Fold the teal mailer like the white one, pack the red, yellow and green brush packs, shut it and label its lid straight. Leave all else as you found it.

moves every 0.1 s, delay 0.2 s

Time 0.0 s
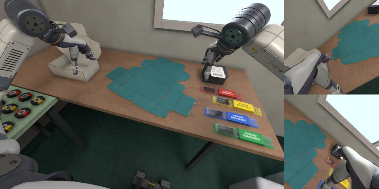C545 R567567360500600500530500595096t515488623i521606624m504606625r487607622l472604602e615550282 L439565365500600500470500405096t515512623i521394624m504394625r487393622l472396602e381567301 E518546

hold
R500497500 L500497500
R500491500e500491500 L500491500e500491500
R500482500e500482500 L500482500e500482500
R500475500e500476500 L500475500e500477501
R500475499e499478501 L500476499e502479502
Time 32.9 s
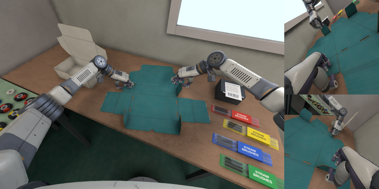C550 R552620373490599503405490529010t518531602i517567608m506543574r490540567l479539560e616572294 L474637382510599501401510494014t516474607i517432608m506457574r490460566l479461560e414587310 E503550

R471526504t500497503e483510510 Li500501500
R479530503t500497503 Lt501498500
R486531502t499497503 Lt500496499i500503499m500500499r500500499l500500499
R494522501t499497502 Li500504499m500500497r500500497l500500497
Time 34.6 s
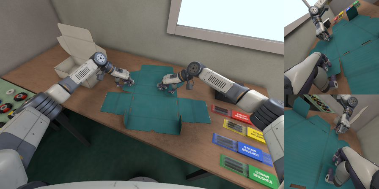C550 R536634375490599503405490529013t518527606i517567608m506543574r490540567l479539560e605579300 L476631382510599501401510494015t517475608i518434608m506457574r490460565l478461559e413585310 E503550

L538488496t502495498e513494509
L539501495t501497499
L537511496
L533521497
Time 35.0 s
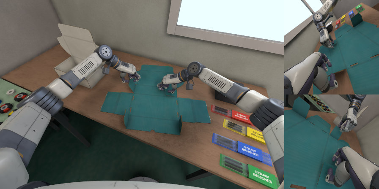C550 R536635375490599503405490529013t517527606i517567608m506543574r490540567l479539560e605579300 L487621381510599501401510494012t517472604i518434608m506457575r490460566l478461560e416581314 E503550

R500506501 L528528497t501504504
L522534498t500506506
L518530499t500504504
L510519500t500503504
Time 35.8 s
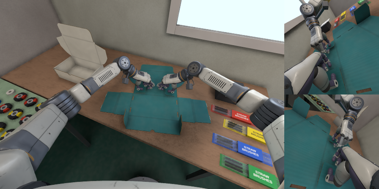C550 R536634375490599503405490529013t517527607i517567608m506543574r490540567l479539560e605579300 L506634378510599501401510494013t518474608i518434608m506457575r490460566l478461560e428587315 E503550

R523463495t500501499e518481493 L478465501t500499499e480484502
R528470490t500502498e522483487 L471471498t500498499e474486498
R531479484e525488481 L466480492t500498499
R533490475e528494473 L462490485t500499499
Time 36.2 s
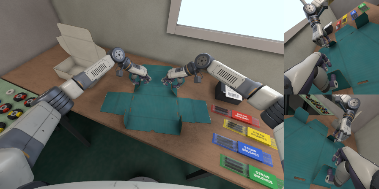C550 R542621374490599503405490529015t517526609i517567608m506543574r490540567l479539560e611573298 L499621379510599501401510494014t517475608i518434608m506457575r490460566l478461560e422582315 E503550

R534498468e530495467 L460498481
R534505466 L460504480
R534508467 L460508482
R536510466 L459511483
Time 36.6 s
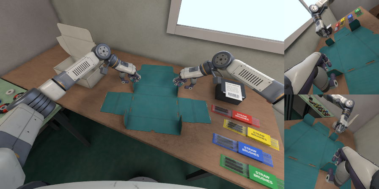C550 R556616364490599503405490529013t517527607i517567608m506543574r490540567l479539560e623569286 L483616373510599501401510494013t517473606i518434608m506457575r490460566l478461560e407581309 E503550

R535509466 L460509484
R535509466 L459509484
R535509466 L459509483
R535509467 L460510483
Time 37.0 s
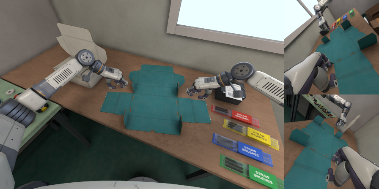C550 R571619349490599503405489529013t517527607i517567608m506543574r490540567l479539560e633567270 L466620365511599501401511494013t517473606i518434608m506457575r490460566l478461560e394582299 E503550

R533512469 L462512485
R521526480 L476526490e488501484
R507537492 L491537497
R501529500 L499529501
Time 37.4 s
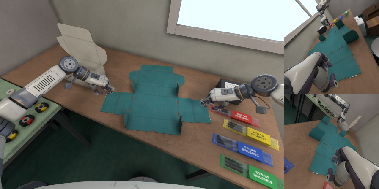C550 R586623335490599503405489529013t517527607i517567608m506543574r490540567l479539560e640562255 L449624358511599501401511494013t517473606i518434608m506457575r490460566l478461560e383582288 E503550

hold
R500501500
L500499499
hold
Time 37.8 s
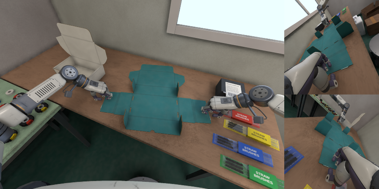C550 R588634333490599503405489529013t517527607i517567608m506543574r490540567l479539560e639565254 L447634357511599500401511494013t517473606i518434608m506457575r490460566l478461560e383584285 E503550

hold
R500504500e500498502 L500504499
R501507499 L501507498
R501509499 L501510498
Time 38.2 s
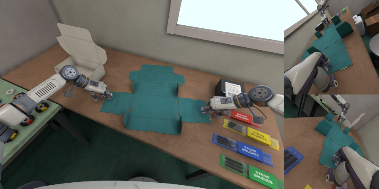C550 R587634333490599503405490529013t517527607i517567608m506543574r490540567l479539560e639565254 L447634357510599501401510494013t517473606i518434608m506457575r490460566l478461560e384584286 E503550

R500509499 L501509499
R497506500 L503506499
R493504500 L506504499
R490504501t501500500 L508504499
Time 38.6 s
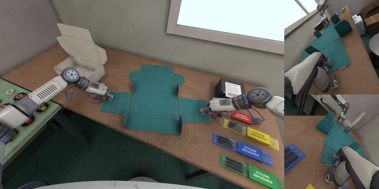C550 R588637333490599503405490529013t517527606i517567608m506543574r490540567l479539560e639565255 L447637357511599501401511494013t517473606i518434607m506457575r490460566l478461560e384585286 E503550

R490504501 L508503499i499499501
L507496499
R495504500t501501501 L505488499t501500501
L506482500t501498500
